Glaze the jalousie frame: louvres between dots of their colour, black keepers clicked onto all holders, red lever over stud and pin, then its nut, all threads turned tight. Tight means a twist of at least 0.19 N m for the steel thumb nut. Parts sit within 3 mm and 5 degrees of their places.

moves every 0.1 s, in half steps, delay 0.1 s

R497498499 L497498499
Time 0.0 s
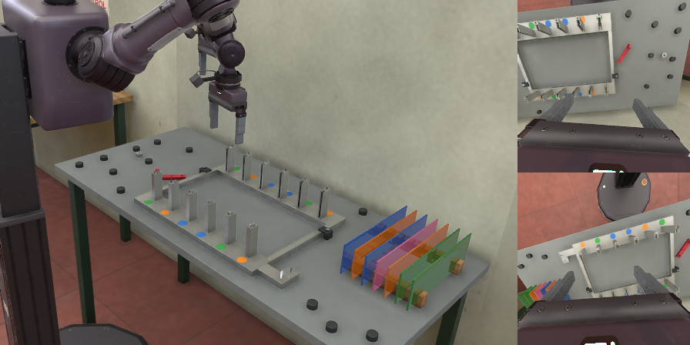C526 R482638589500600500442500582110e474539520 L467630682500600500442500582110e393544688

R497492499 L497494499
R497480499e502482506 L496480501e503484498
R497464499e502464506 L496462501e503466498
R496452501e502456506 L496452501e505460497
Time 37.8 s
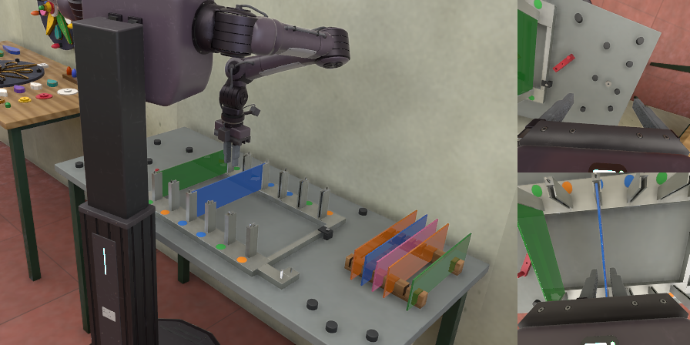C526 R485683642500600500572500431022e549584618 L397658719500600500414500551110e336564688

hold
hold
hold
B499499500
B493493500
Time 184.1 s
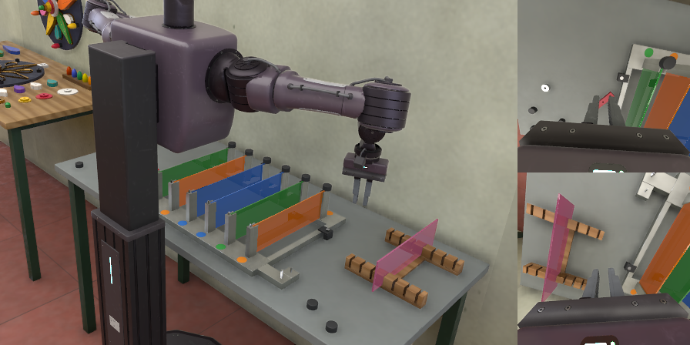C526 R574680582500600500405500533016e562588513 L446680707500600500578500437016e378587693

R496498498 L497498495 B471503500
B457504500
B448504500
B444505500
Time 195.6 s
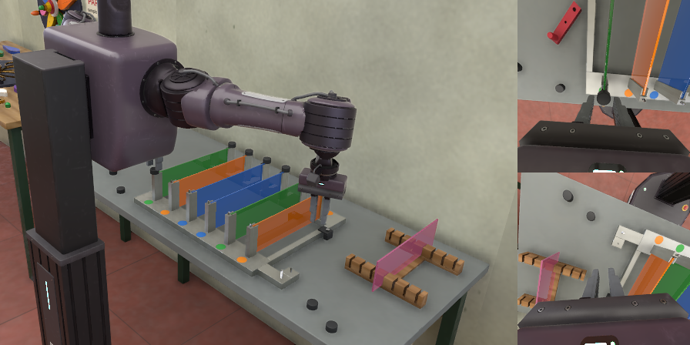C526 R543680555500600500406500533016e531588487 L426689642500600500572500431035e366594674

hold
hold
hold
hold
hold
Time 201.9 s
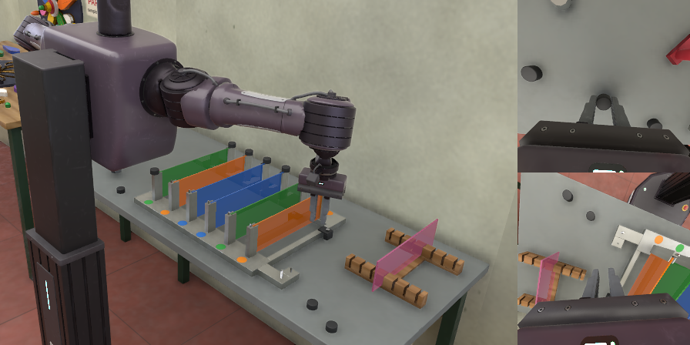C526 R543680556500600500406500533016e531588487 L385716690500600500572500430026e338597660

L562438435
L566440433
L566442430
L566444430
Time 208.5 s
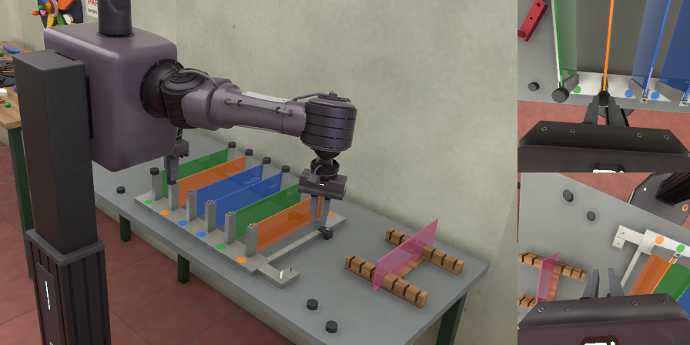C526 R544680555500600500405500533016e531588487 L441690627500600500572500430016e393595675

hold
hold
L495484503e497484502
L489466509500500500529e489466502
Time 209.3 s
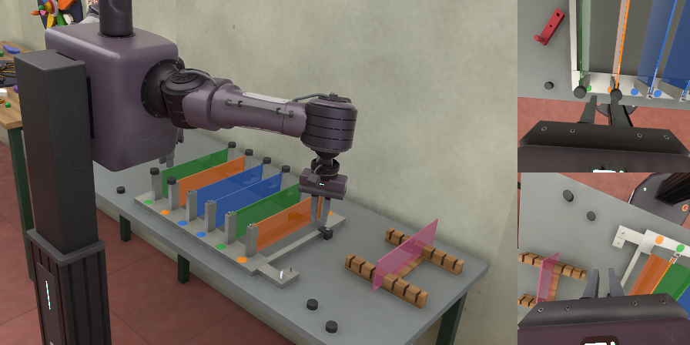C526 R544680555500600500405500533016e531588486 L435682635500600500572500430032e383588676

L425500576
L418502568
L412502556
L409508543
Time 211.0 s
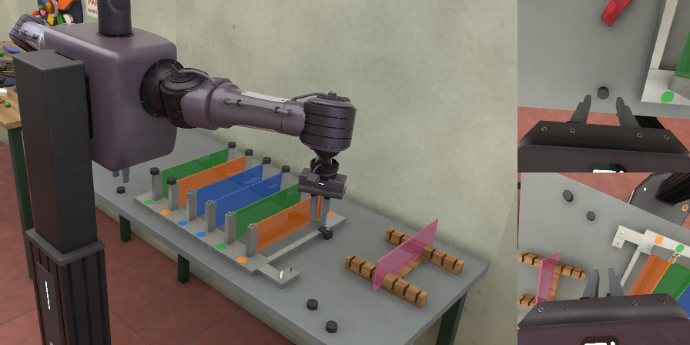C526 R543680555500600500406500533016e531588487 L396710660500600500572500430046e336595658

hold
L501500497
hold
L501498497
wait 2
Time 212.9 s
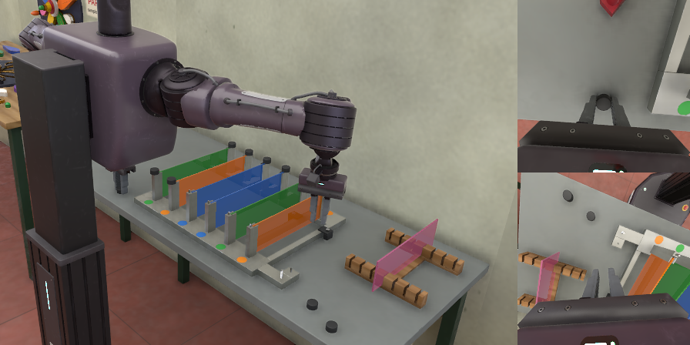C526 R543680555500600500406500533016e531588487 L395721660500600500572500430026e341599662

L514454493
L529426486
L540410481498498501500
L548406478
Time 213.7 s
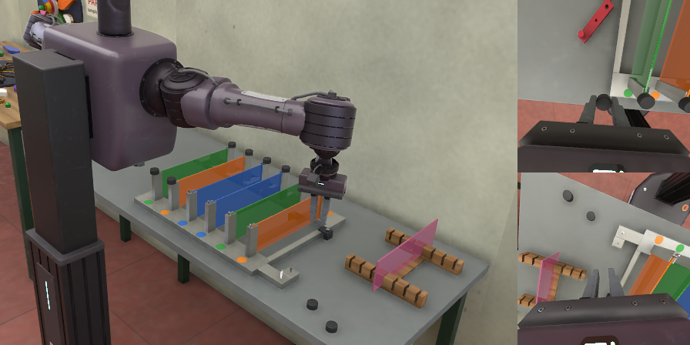C526 R543680555500600500406500533016e531588487 L413691653501600500573500432026e343595664

L574464449500496500500e604490544
L577480439e620482543
L578490429500496500500e642474533
L576496423500496500500e649478519
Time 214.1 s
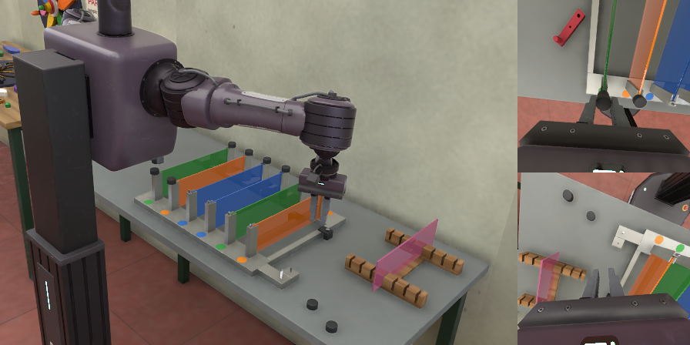C526 R543680555500600500406500533016e531588487 L430684641500600500575500433026e366592674

L574500420500496500500e650476502
L570504418499496498500e640486487
L565508421
L557516434499498498500
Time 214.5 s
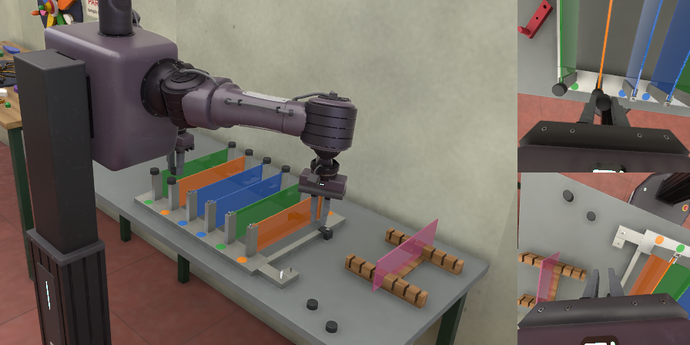C526 R543680555500600500405500533016e531588487 L446685623500600500576500436026e398588675

L544522447
L529518464499498498500
L517512479
L508506490
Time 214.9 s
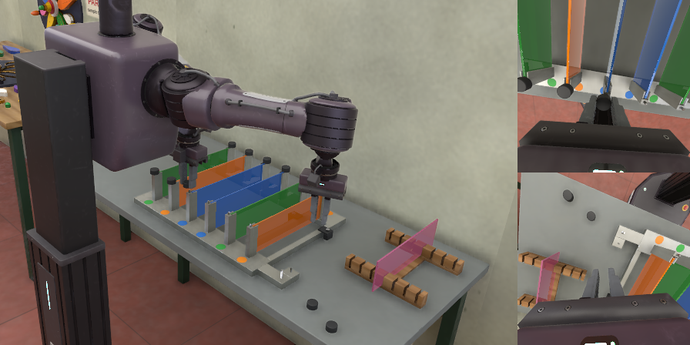C526 R543680555500600500406500533016e531588487 L456689613500600500577500437026e416592669

hold
hold
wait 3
L494498502
hold
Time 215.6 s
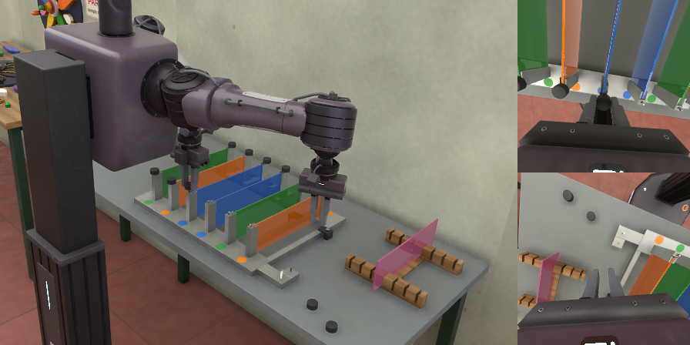C526 R543680555500600500405500533016e531588487 L456690612500600500577500437026e417593668

hold
L497500499
hold
hold
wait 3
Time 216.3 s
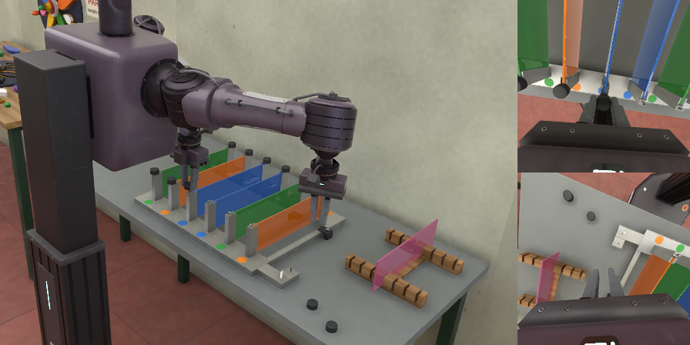C526 R543680555500600500406500533016e531588487 L456690612500600500577500437026e417593668

L498504501
L499510503
L498514501
L498514501
hold
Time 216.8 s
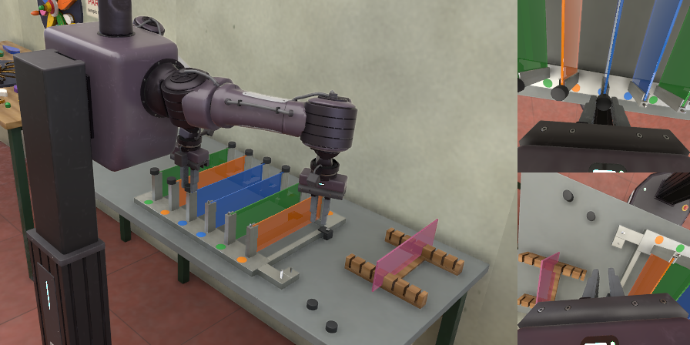C526 R543680555500600500406500533016e531588487 L456692613500600500577500437026e417594668

hold
hold
L497502499
L497504499500500500510
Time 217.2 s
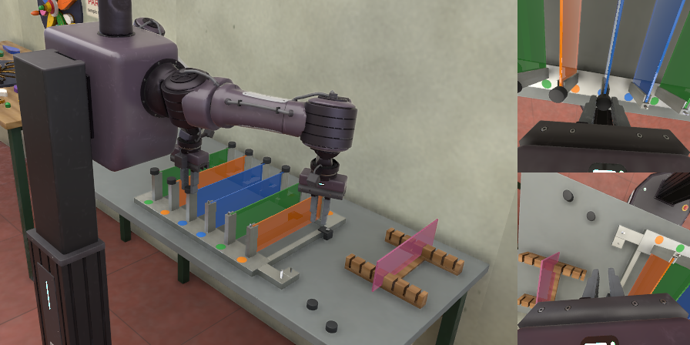C526 R543680555500600500406500533016e531588487 L456693613500600500577500437026e417595668

L497502499500500500509
hold
hold
L497500499
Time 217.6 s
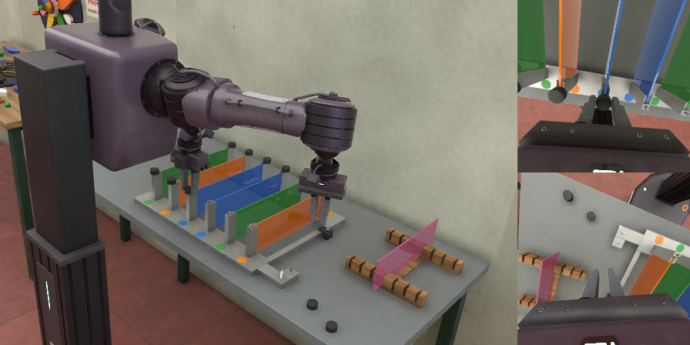C526 R543680555500600500406500533016e531588487 L456693613500600500577500437036e417595668

hold
L497496499
L497484499
L496472498
L496478498
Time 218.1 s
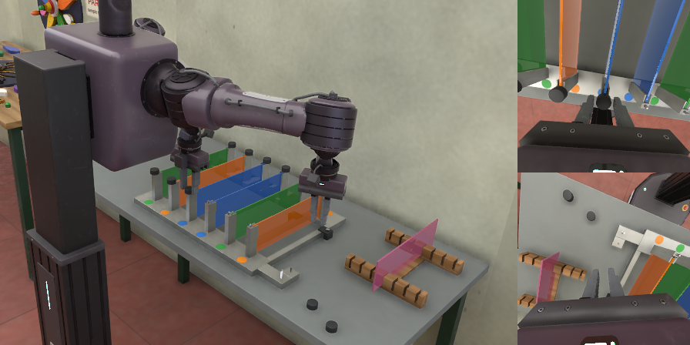C526 R543680555500600500405500533016e531588487 L456692613500600500577500437035e417595668

hold
hold
L498500501500500500481
hold
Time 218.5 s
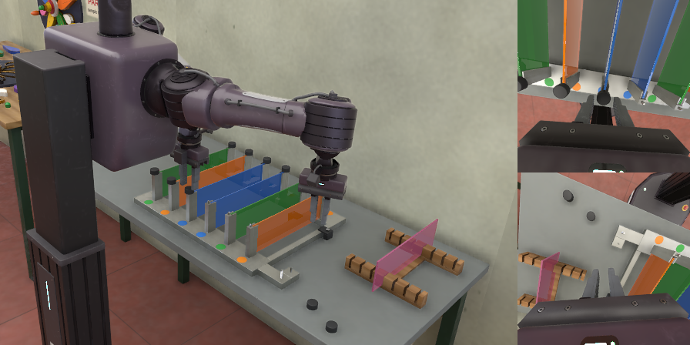C526 R543680555500600500406500533016e531588487 L456689612500600500577500437035e417593668

hold
hold
L497502499
L497510499
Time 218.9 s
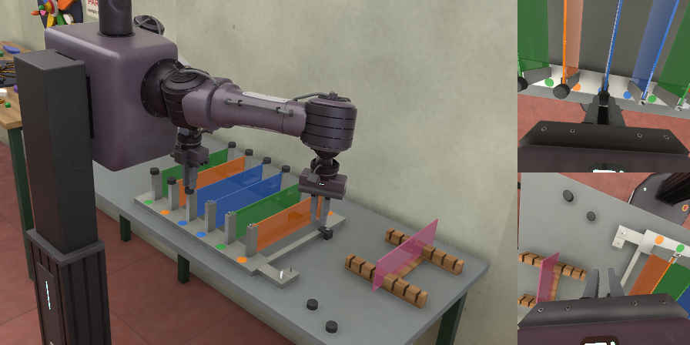C526 R543680555500600500406500533016e531588487 L456689613500600500577500437016e417593668

L497518499
L497522499
L497528499
L496528501
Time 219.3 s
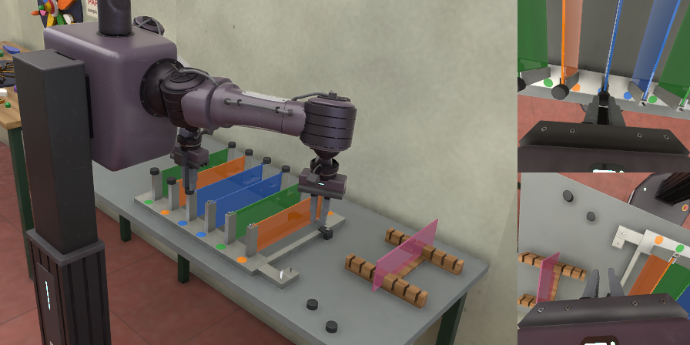C526 R543680555500600500406500533016e531588487 L456690612500600500577500437016e417594668

hold
L496518501
L496506501e502496499
L496504501e504496495
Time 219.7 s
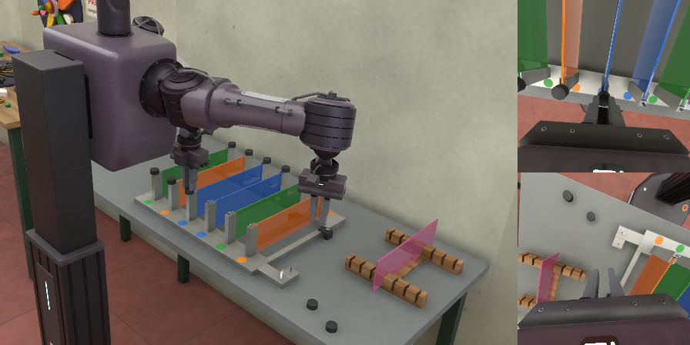C526 R543680555500600500405500533016e531588487 L456690612500600500577500437016e417594668

hold
hold
hold
L495484503500500500500
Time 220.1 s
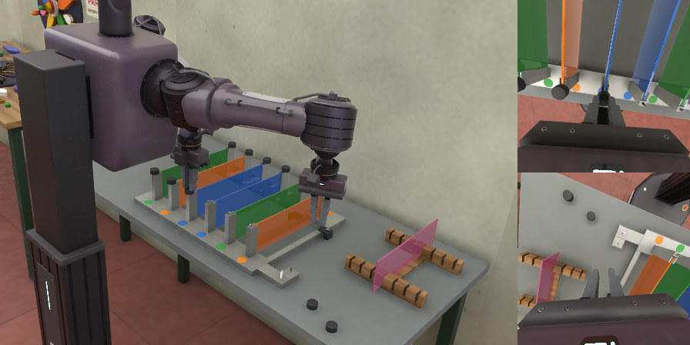C526 R543680555500600500406500533016e531588487 L456690612500600500577500437016e418593668

L489464509500500500529e489464505
L473456528
L455462549
L438478570
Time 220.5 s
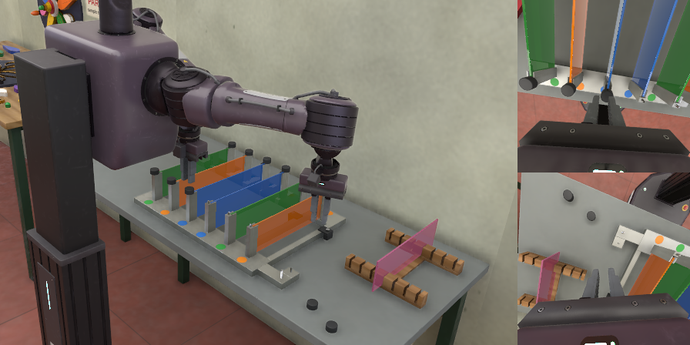C526 R544680555500600500406500533016e531587487 L454684615500600500577500437016e413587670

L430492582
L426500585
L426500585
L428500583
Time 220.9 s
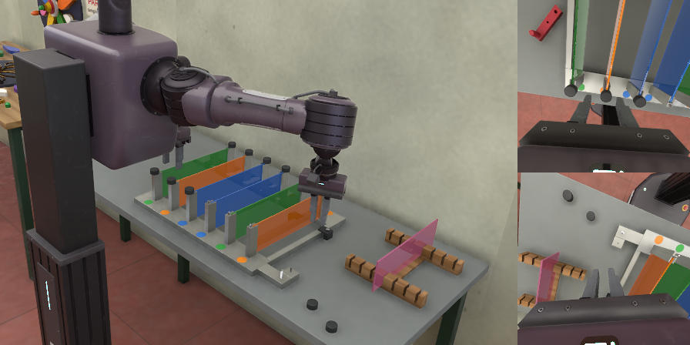C526 R543680555500600500405500533016e531587487 L440681633500600500577500437045e387585676

L429500585
L426500585
L427500586
L426504585
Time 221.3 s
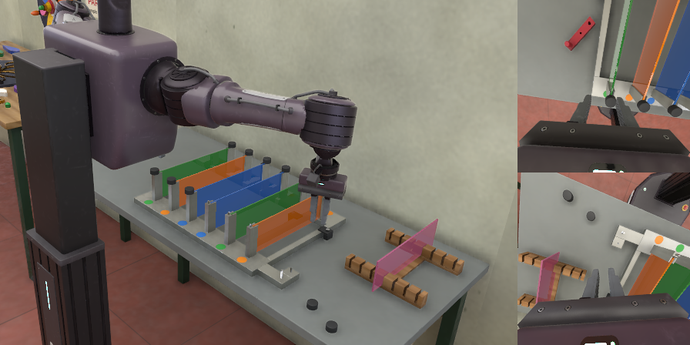C526 R543680555500600500406500533016e531587487 L424681651500600500577500437045e358587671

L428510583
L430520582
L431528581
L433534580
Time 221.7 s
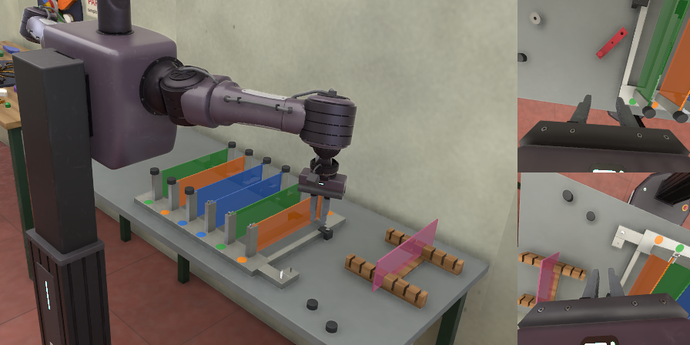C526 R543680555500600500406500533016e531587487 L409684670500600499577499437045e340590662

L432536578
L432536578
L432534578
L432534578
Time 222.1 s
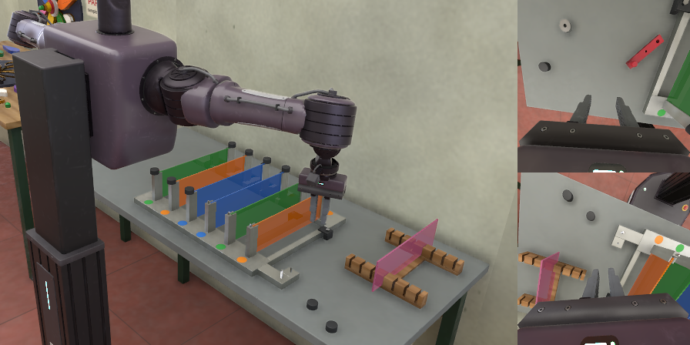C526 R543680555500600500406500533016e531587487 L394692688500600499577500437045e334592657

L433536580
L435536579
L435534576
L441534570
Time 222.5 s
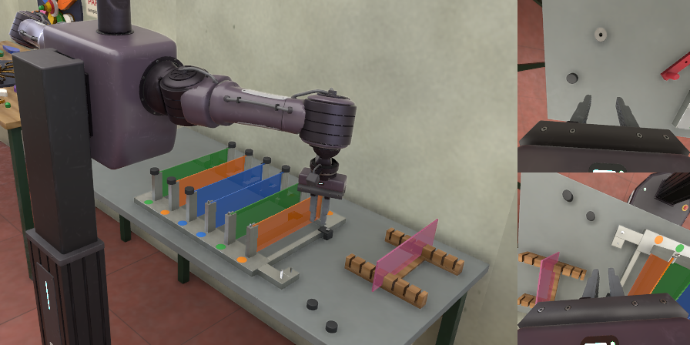C526 R543680555500600500406500533016e531587487 L379700707500600499577500437045e337593659

L449534560
L467532536
L484526515
L495514503
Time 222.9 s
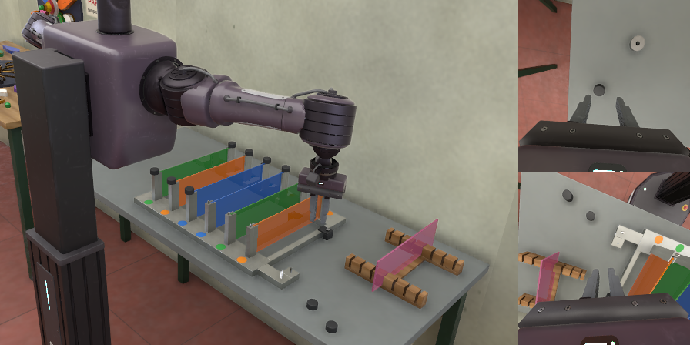C526 R543680556500600500406500533016e531587487 L368708720500600499577500436045e344595664

Le502506499
hold
L499496498
hold
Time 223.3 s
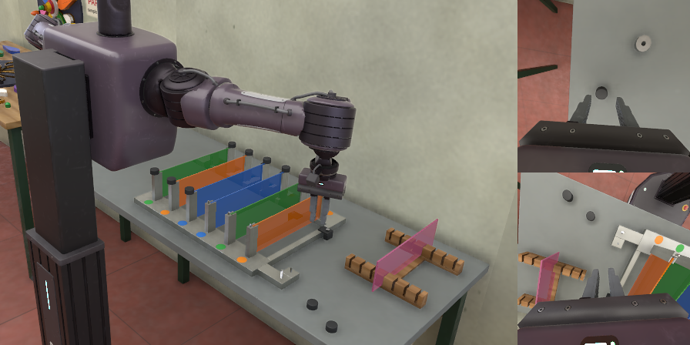C526 R543680555500600500405500533016e531588486 L368711720500600500577500436045e344596665

hold
hold
hold
L499498496
L501498494
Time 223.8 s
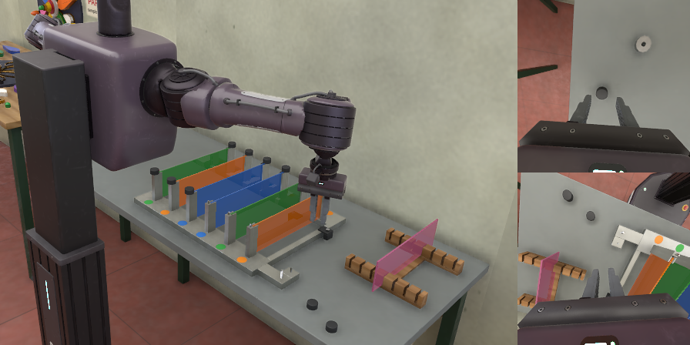C526 R543680556500600500406500533016e531588487 L368710721500600500577500437045e345596665

hold
hold
hold
L499512498
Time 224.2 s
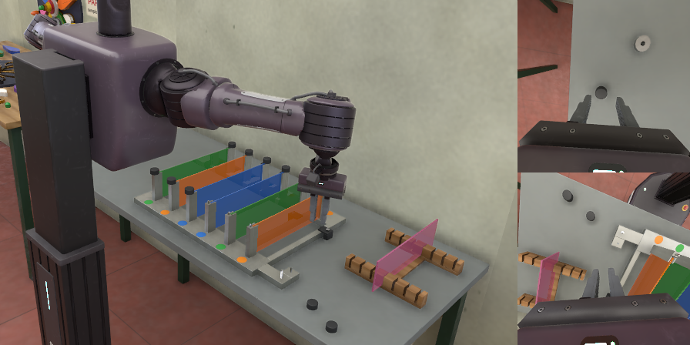C526 R543680556500600500406500533016e531588487 L368710720500600500577500437045e344596665

L494528499
L493540500
L496544501500500500460
L499534498500500500460
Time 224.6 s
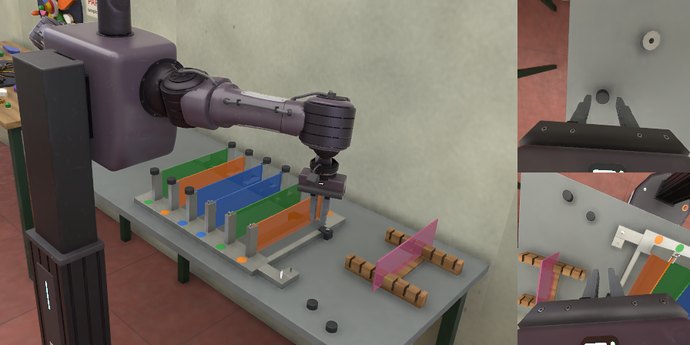C526 R543680555500600500406500533016e531588487 L367717721500600500577500437045e347598666

L501518497500500500460
L499506498
hold
L499498498502500499466
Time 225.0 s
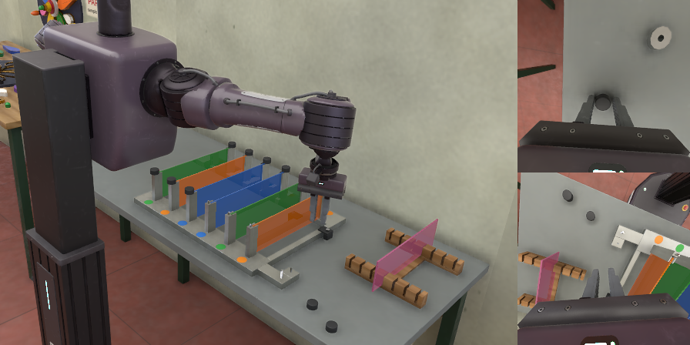C526 R543680556500600500406500533016e531588487 L367722721500600500577500437028e350601667

hold
hold
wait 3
L508484487
L521468474
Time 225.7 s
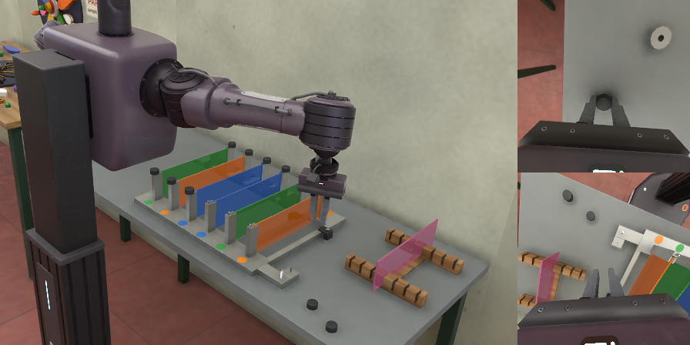C526 R543680556500600500406500533016e531588487 L367722721500600500577500437026e350601667

L537458454500498500500
L549454436500496500500
L560454427
L565458421498498501500
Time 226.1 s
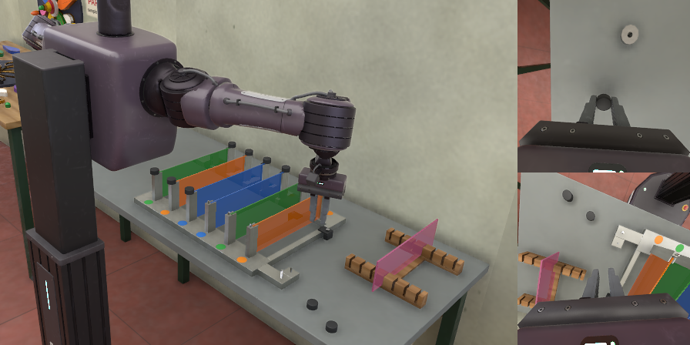C526 R543680556500600500406500533016e531588487 L374714712500600501578500438026e342596663

L568460422498496501500
L566462423
L565462421499496498500
L565462421
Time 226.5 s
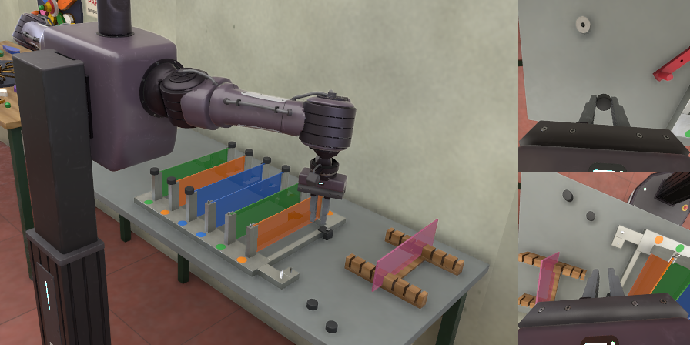C526 R543680555500600500406500533016e531588487 L389705695500600500580501439026e338595660

L565460421500496500500
L565460421
L566462423498496501500
L566462423e545494532
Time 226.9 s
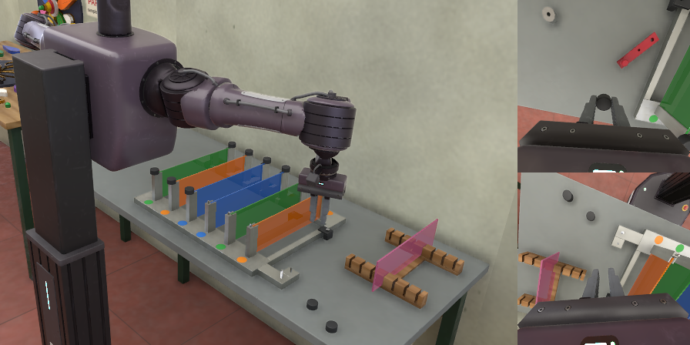C526 R543680555500600500406500533016e531588487 L404696677500600501581501442026e339594661

L565464421500496500500e552492535
L565468421e563494537
L567476420499496498500e579492539
L567480420e591494536
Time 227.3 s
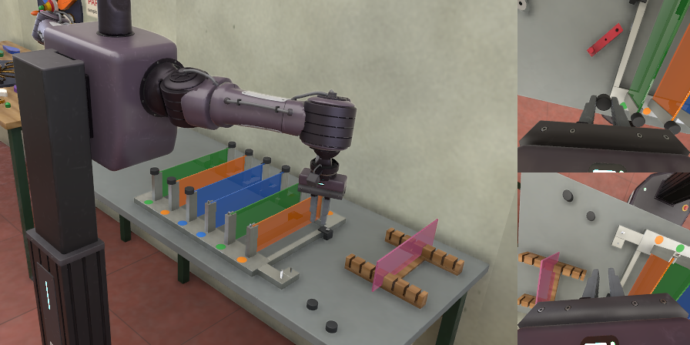C526 R543680555500600500405500533016e531588487 L418688660500600501583501444026e350593668

L569486419500496500500e609500534
Re501498502 L569492416498496501500e624490528
L569496416497496499500e631484517
L570498418499496498500e634480503
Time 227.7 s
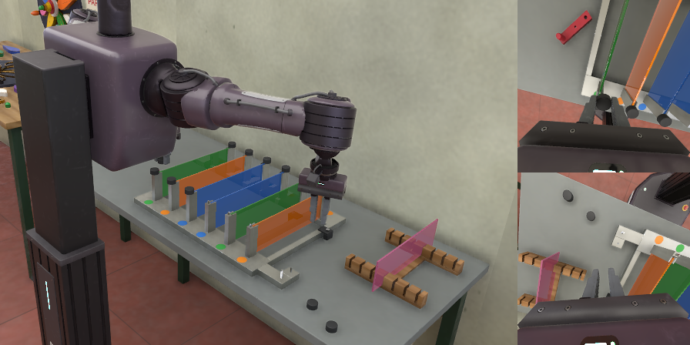C526 R543680555500600500406500533016e531588487 L434685642500600500584500446026e374592675

L569500416e637490489
L568500417500496500500e633500477
Re503502505 L569500416e629490463
L568502417499496498500e619490452
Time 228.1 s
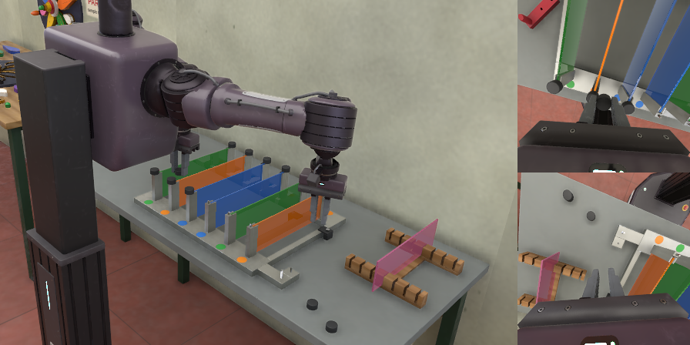C526 R543680555500600500406500533016e531587487 L450685624499600500586501448026e404589673

L565504421e601504450
L561506426499498498500
L550512438500498500500
L539516450
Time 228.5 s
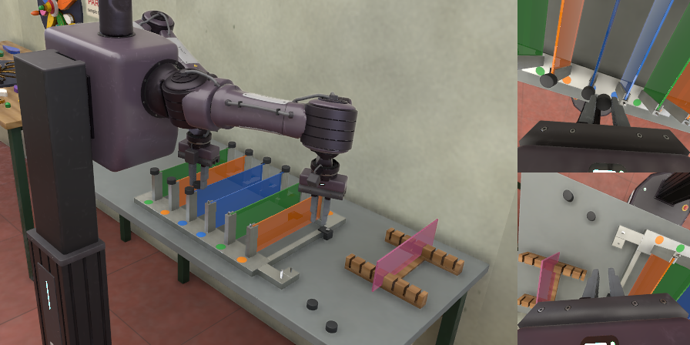C526 R544680555500600500406500533016e531589486 L465687606499600500587500450026e427589662

L526512466499498498500
L514506481
L504502492
hold
